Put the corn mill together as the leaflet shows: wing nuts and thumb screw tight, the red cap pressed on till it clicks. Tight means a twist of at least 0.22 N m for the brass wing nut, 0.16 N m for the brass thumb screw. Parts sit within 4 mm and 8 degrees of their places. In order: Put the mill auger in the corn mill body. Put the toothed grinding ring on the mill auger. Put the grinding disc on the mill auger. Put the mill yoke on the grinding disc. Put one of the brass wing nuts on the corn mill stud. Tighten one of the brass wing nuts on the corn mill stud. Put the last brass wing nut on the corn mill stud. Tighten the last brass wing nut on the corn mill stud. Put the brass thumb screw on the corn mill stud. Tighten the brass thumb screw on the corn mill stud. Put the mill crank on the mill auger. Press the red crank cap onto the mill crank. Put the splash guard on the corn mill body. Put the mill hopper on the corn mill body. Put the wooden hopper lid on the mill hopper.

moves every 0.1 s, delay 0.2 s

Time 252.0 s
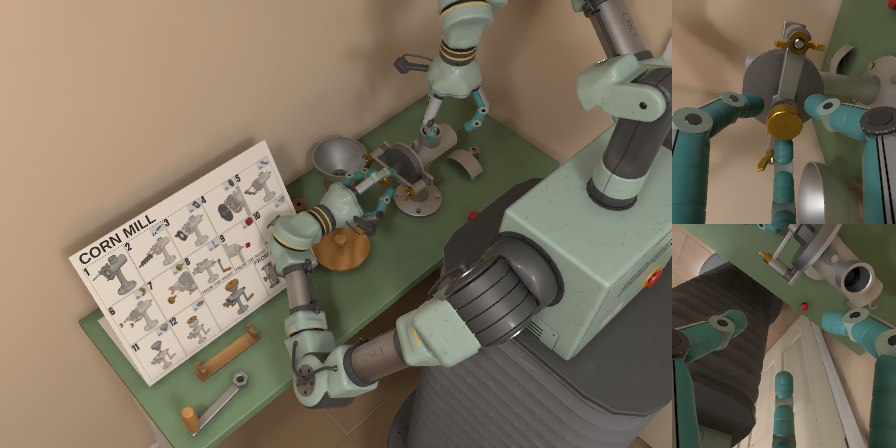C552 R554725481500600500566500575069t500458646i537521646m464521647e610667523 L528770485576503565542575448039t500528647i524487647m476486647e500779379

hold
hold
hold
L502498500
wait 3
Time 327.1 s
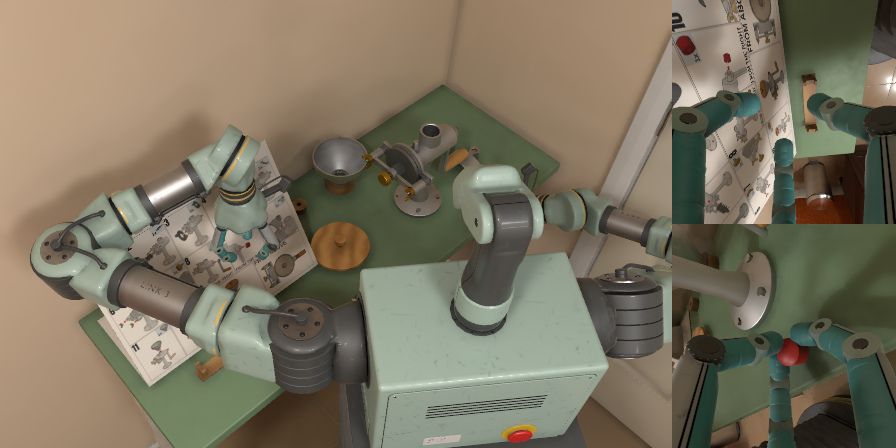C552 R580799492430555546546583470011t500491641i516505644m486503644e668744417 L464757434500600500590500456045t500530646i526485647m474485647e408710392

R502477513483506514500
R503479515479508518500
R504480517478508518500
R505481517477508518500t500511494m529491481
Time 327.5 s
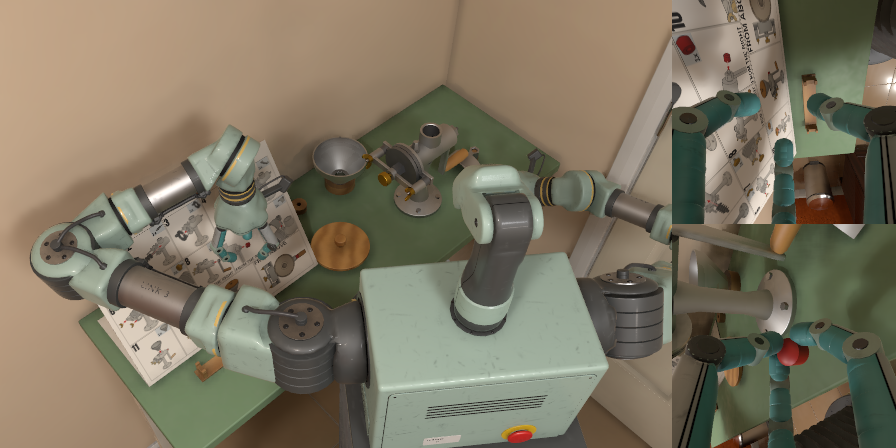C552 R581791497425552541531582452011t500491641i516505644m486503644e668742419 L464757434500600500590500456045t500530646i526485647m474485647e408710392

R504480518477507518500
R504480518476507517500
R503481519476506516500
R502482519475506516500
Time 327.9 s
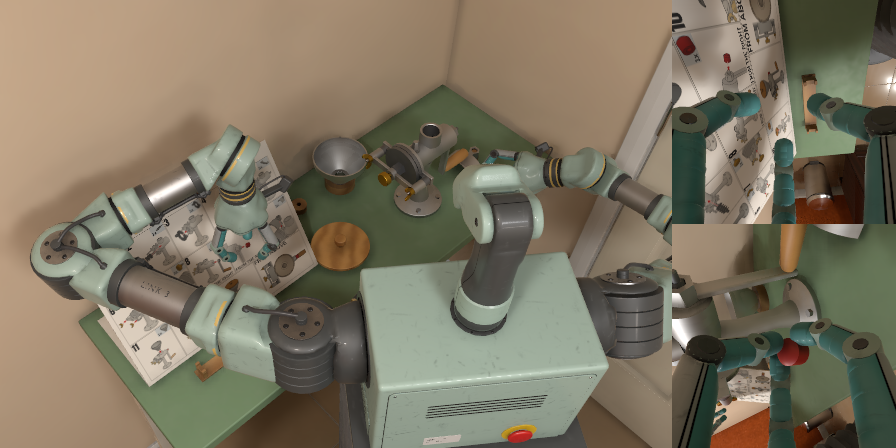C552 R582784503417545534508569428011t500491642i516505644m486504644e665744422 L464757434500600500590500456045t500530646i526485647m474485647e408710392

R501483519475505515500t500510494i472490482
R499484519475505515500
R498485519475504514500
R495485522475504513500
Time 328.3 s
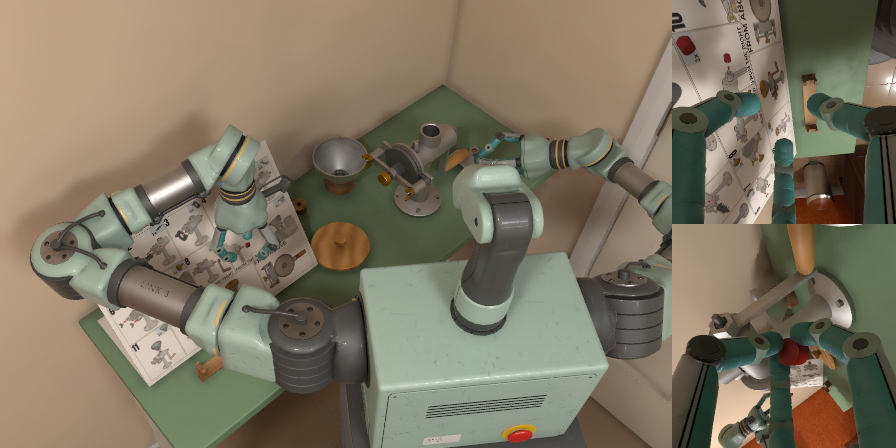C552 R583778510411538527492544411011t500491642i516505644m486504644e659743429 L464757434500600500590500456045t500530646i526485647m474485647e408710392

R492485525476503511500
R487486529477502510500
R483487530479502509500
R482490527482501507500
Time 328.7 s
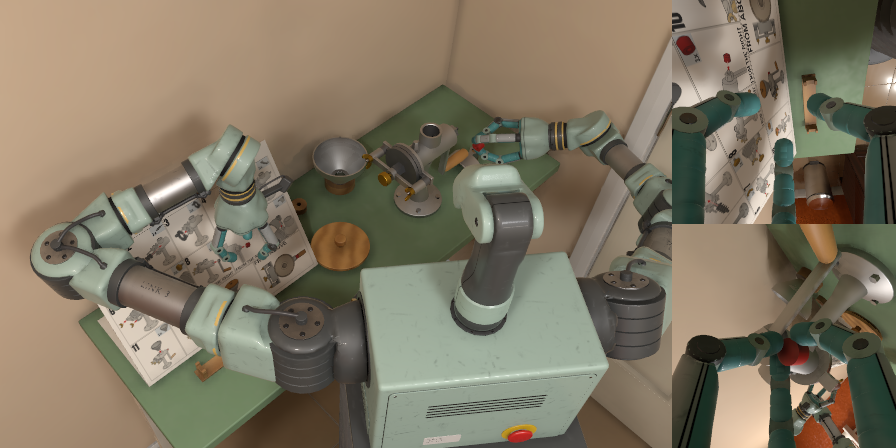C552 R580773519407531520484513402011t500491641i516505644m486504644e648741439 L464757434500600500590500456045t500530646i526485647m474485647e408710392

R484492522486501505500
R490495512492501503500
R495496504
hold
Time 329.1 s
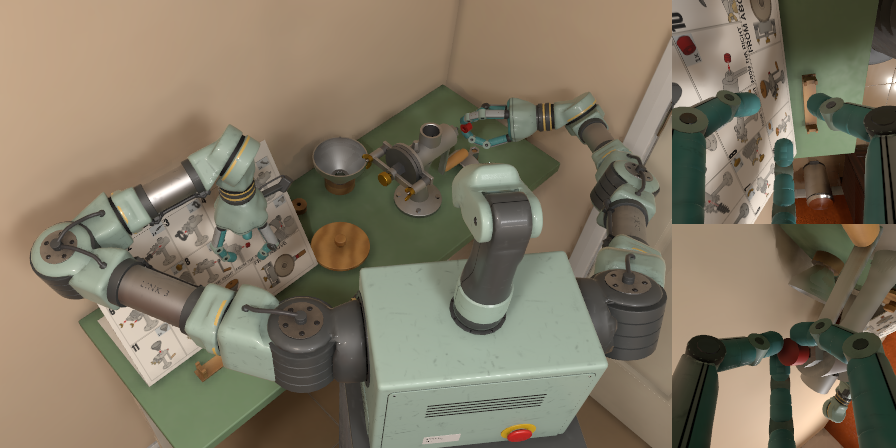C552 R574770528405527515483493402011t500491641i516505644m486504644e628737450 L463757434500600500590500456045t500530646i526485647m474485647e408710392

Rt500510495i472491482m529492481
R501498497500500500500
hold
hold
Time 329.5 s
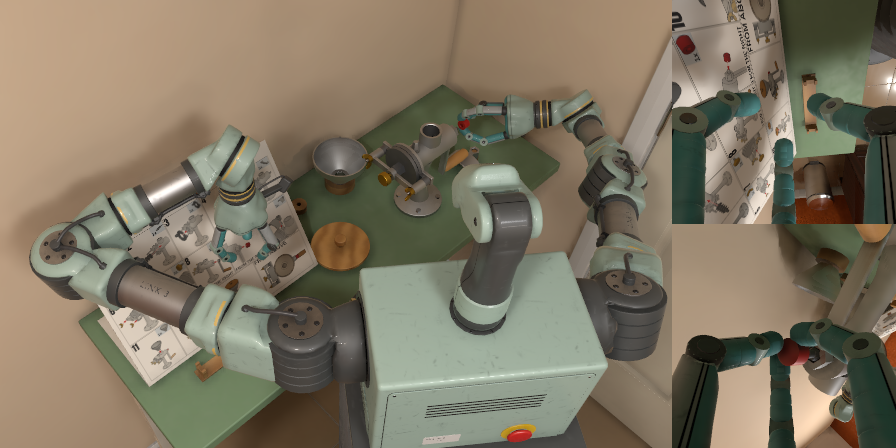C552 R574770529405527515482493402011t500491642i516506644m487504644e626736451 L464757434500600500590500456045t500530646i526485647m474485647e408710392

Rt500508496m528492482
Ri473492483m527493483
hold
R500498496t500507496i474492484m526494484
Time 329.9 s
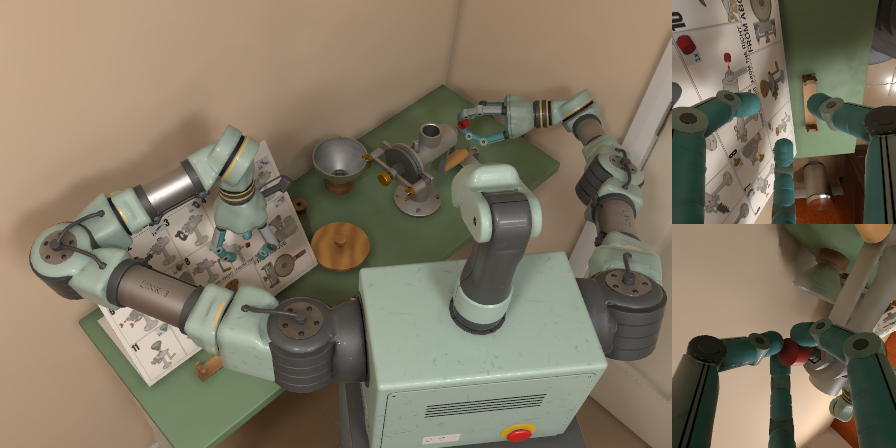C552 R574770529405527515482493402011t500491642i516506644m486504644e626736451 L463757434500600500590500456045t500530646i526485647m474485647e408710392

R499498495500501501500i475493485
R497498494499502501500t500506497m526494485
R497498494499503501500m526494484
R497497495
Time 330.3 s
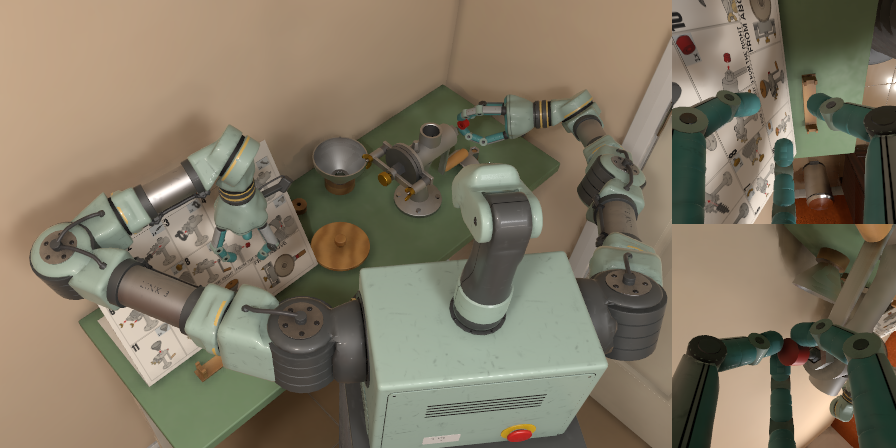C552 R574770528405526516481492402011t500491642i516506644m486504644e628737450 L463757434500600500590500456045t500530646i526485647m474485647e408710392

R498498495500502501500
R497497496500502501500m525495485
Rt500505497i476493486
hold
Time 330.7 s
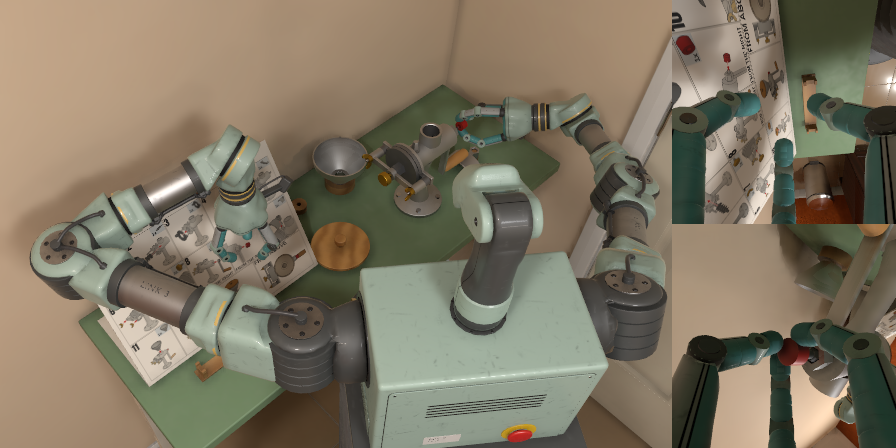C552 R573770528405525518479491403011t500490642i516506644m486504644e633739448 L463757434500600500590500456045t500530646i526485647m474485647e408710392

hold
Rt500506497i475493485m526494484
Rm527494484
R501498496i474492484m527494483
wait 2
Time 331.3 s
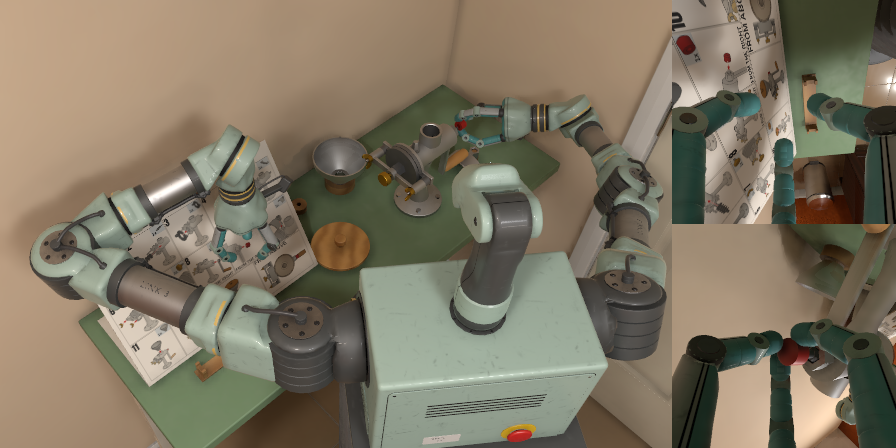C552 R572770527405525519478491403011t500490642i516506644m486504644e634739447 L463757434500600500590500456045t500530646i526485647m474485647e408710392

hold
R500498497
R499498496
R497498495
R496498494
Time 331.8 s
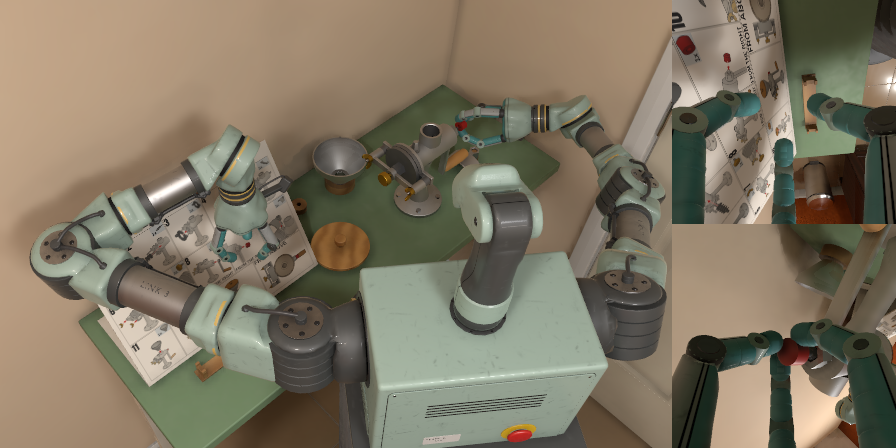C552 R573770527405525519478491403011t500490642i516506644m486504644e635740446 L463757434500600500590500456045t500530646i526485647m474485647e408710392

R496498494
R496498494
R496498495
R496498494
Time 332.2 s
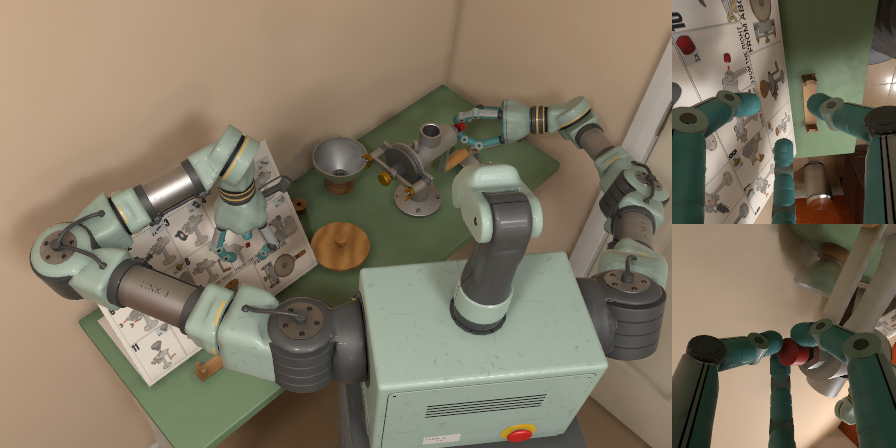C552 R571770526405525519478491403011t500490642i516506644m486504644e637741445 L463757434500600500590500456045t500530646i526485647m474485647e408710392

R497498494
R496498494
R496498494
hold
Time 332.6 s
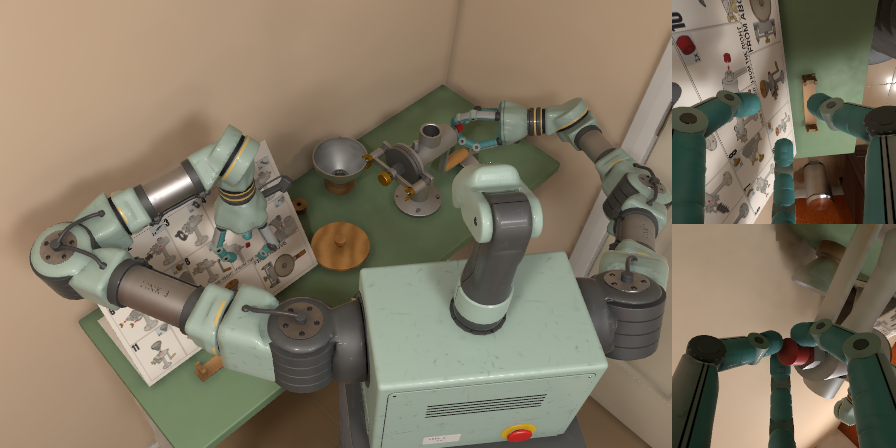C552 R570770524405525519478491403011t500490642i516506644m486504644e638741444 L463757434500600500590500456045t500530646i526485647m474485647e408710392

R500498498500500500500
Rm528494483
hold
hold
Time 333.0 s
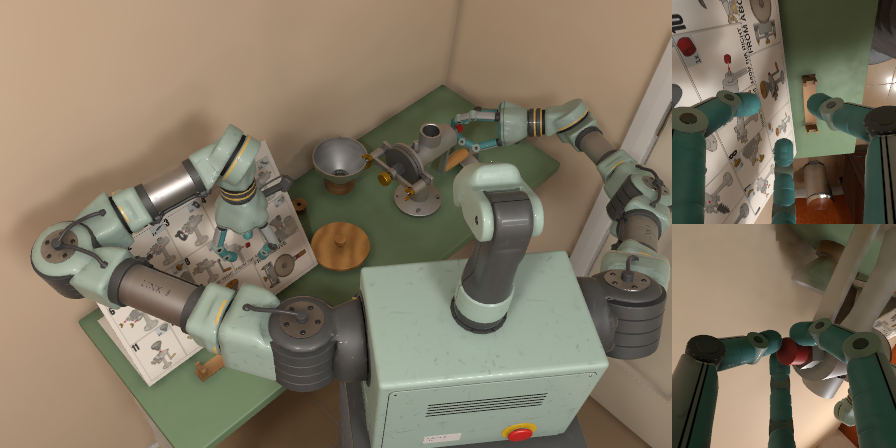C552 R570770524405525519478491403012t500490642i516505644m487504644e639741444 L464757434500600500590500456045t500530646i526485647m474485647e408710392

hold
hold
hold
R498498497
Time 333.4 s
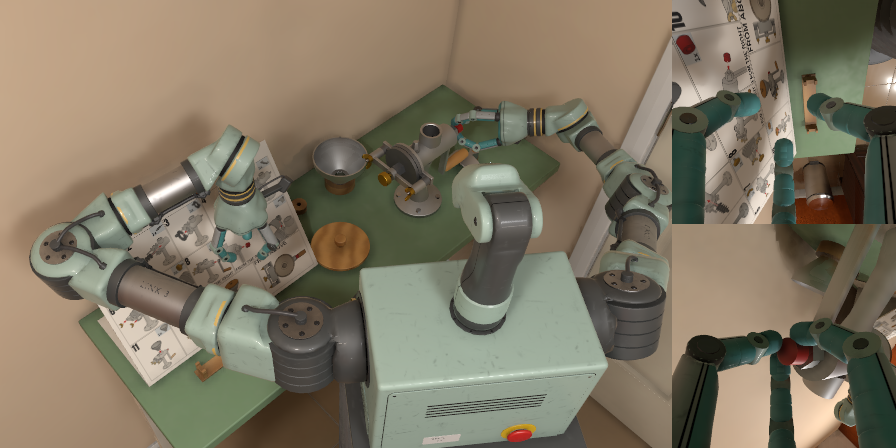C552 R570770524405525519478491403011t500490642i516505644m487504644e639741444 L463757434500600500590500456045t500530646i526485647m474485647e408710392

R497498495i473494484
R495499494500499500500
R494498493
hold
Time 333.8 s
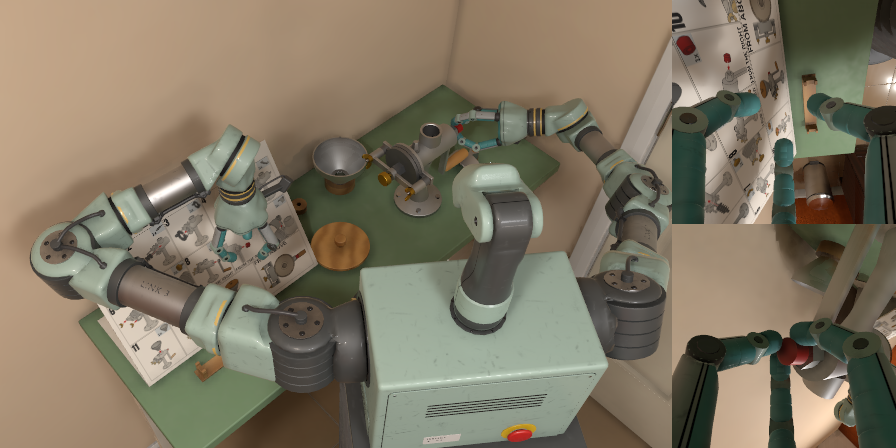C552 R570770524405525520477491403011t500490642i516505644m487503644e639741444 L464757434500600500590500456045t500530646i526485647m474485647e408710392

Rm528494482
R499498498500500500500i473494483
hold
hold
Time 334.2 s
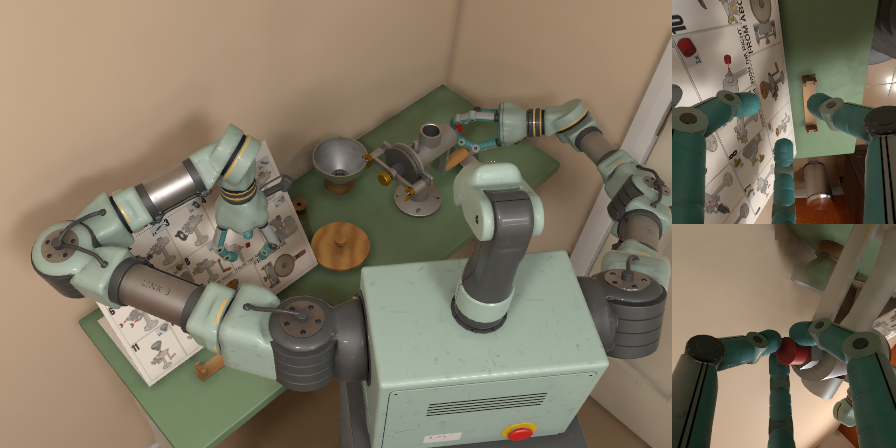C552 R570770524405525519478492403012t500489643i516505644m487503644e640741444 L464757434500600499590500456045t500530646i526485647m474485647e408710392

hold
hold
hold
R500498498t500508496i472493483m529494481
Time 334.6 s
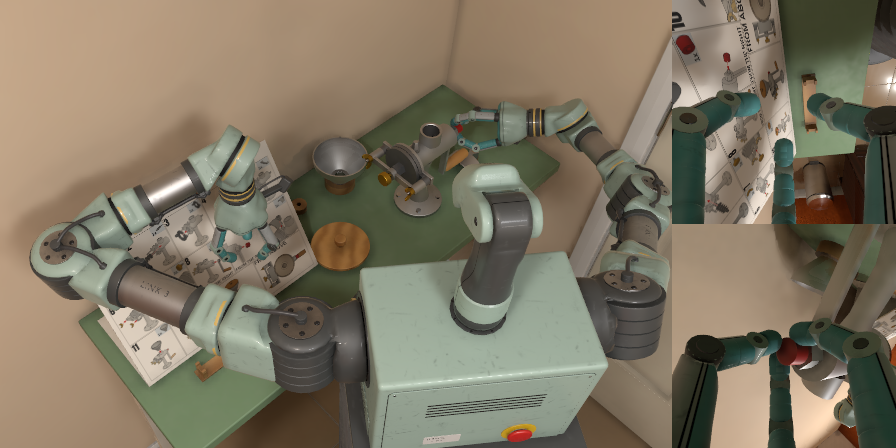C552 R570770524405526520478492403011t500489642i516505644m487503644e639741444 L463757434500600500590500456045t500530646i526485647m474485647e408710392

R501498499
R502498500
R503498501m528494482
Ri472493483
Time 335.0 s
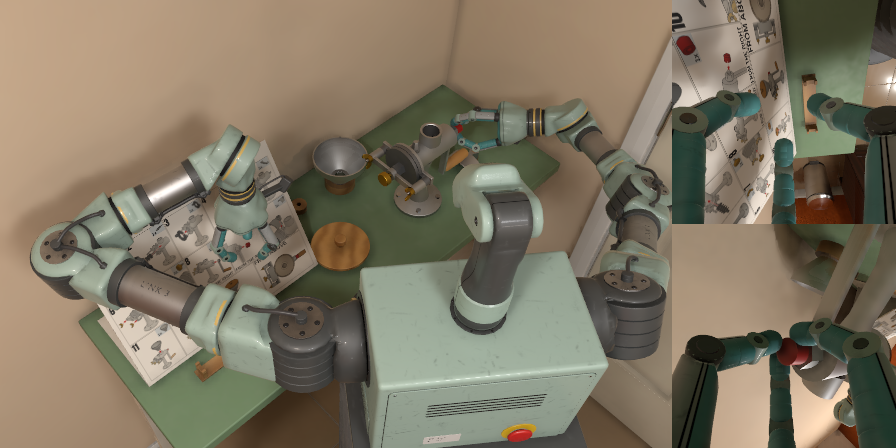C552 R570770524405525519478491403011t500490642i516505644m487504644e639741444 L463757434500600500590500456045t500530646i526485647m474485647e408710392

Rt500506497i473493484m527494483
R502499499500500500500i473494484
Rt500505497
hold
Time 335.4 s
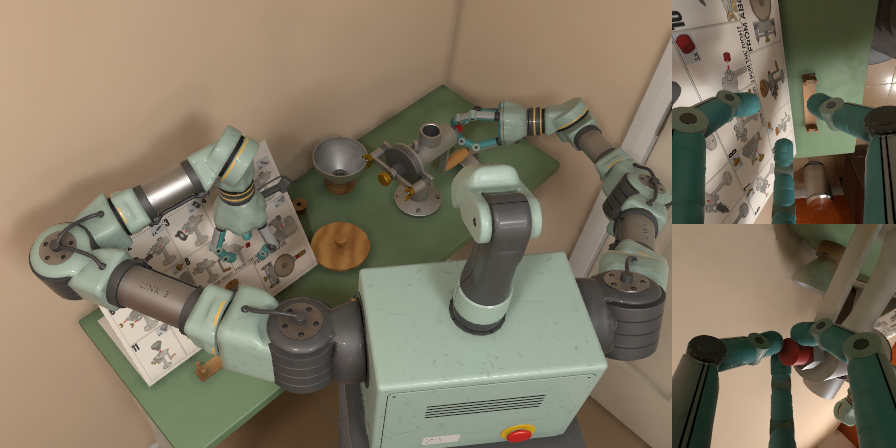C552 R570770525405525519478491403011t500491642i516506644m487504644e638741445 L463757434500600500590500456045t500530646i526485647m474485647e408710392

Rt500504498i479494488m521495488
Rt500501500i492498497m508498497
R503498499t500499500i501500500m499500500
Rt500498500i501501500m499501500
Rt500497500i502501500m498501500
Rt500496500i502501499m498501499
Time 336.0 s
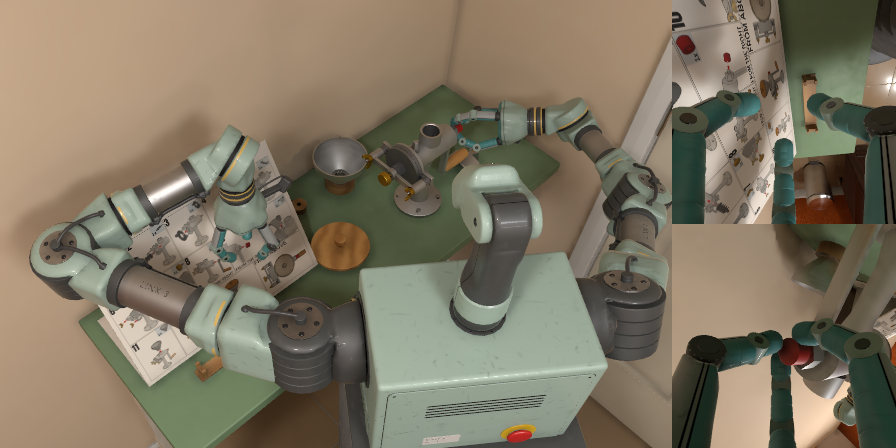C552 R570770525405525519478491403015t500490642i518507645m485506645e638741445 L463757434500600500590500456045t500530646i526485647m474485647e408710392

Rt500489502i506506500m493506500
Rt500488503i506506501m493507501
Rt500490503i503504501
Rt500494502i501502501m497503501
